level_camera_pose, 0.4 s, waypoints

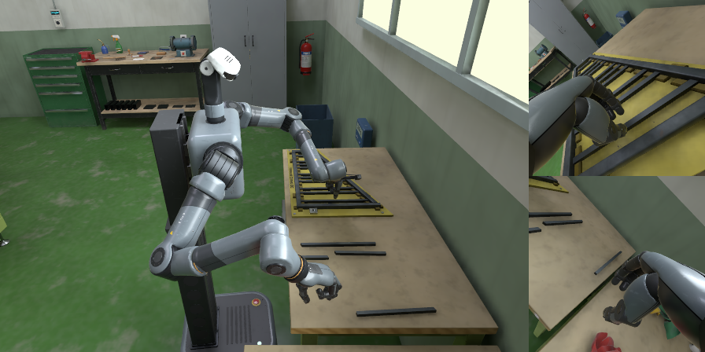R 113 733 623, 5 100 2, 96 -5 26, 41, tips 17 18 124, 26 76 125, 6 76 125, -13 41 66. L 281 849 1274, 4 100 6, -5 6 -100, 16, tips 16 -31 123, 25 -62 125, 6 -64 124, -13 -42 58. Base. Camera 909, -2 51 86, 100 4 0
R528683406505600502596495526041t500500500i500500500m500500500r500500500 L570712569504600506495506400016t500500500i500500500m500500500r500500500 B500500500

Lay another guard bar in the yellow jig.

R528683406505600502596495526042t500500499i500501500 L569708557506600504446507416019t500502501i500499500r500501508
